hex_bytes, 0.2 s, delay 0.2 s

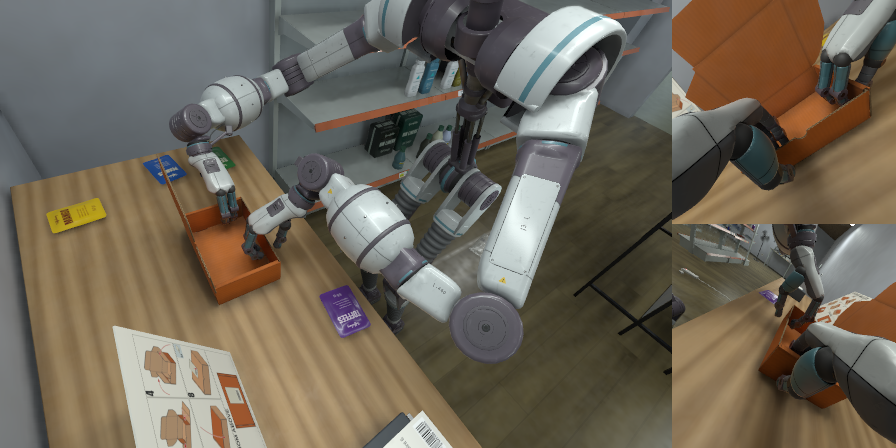R -207 750 701, 9 98 -15, 52 -17 -83, 7, tips 22 53 152, 30 81 154, 6 82 153. L -74 724 573, -1 100 -1, 87 1 49, 33, tips 21 -31 153, 30 -84 155, 6 -84 155. Base. Camera 1562, 10 73 68, 99 -14 0

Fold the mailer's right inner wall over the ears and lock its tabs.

80380C8088A980B801F7880080080080080080080080080084E78373288384B94FB96800800800800800800800800800800800800
